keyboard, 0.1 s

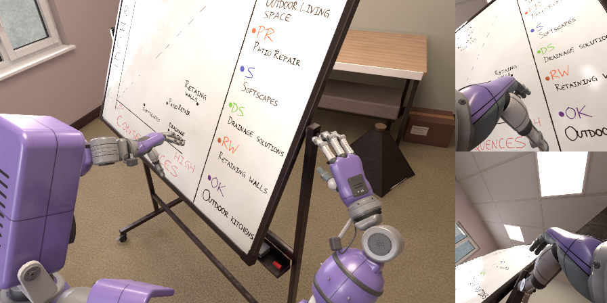R 191 466 608, -29 16 94, -15 -98 12, 68, tips 15 5 125, 21 89 125, 4 88 125, -12 89 122. L -204 630 836, 44 87 24, -45 44 -77, 96, tips 15 12 123, 21 -106 124, 4 -106 125, -13 -107 122. Camera 1839, -3 59 81, 100 4 0

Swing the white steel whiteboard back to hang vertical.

R> d8 f4 w8 i3 q1 L> d8 f20 w9 i1 e1 l1
